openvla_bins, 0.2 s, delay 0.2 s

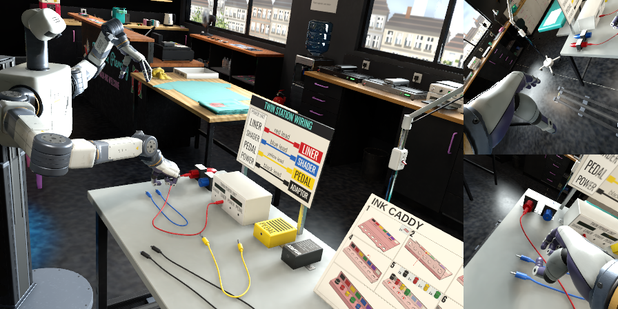R -243 112 1571, -22 81 54, 88 -7 47, 10, tips 17 29 106, 18 65 108, 7 43 74, -10 40 66, -21 39 59. L -423 -335 1906, -11 93 35, -99 -12 2, 96, tips 15 12 123, 21 -106 124, 4 -106 125, -13 -107 122, -28 -104 102. Base. Camera 726, 11 -93 -35

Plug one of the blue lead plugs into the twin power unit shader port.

128 128 128 128 128 128 27 128 128 128 128 128 128 128 128 128 128 128 128 128 128 128 128 128 128 128 128 128 255 128 128 128 128 128 128 128 128 128 128 128 128 128 128 128 128 128 128
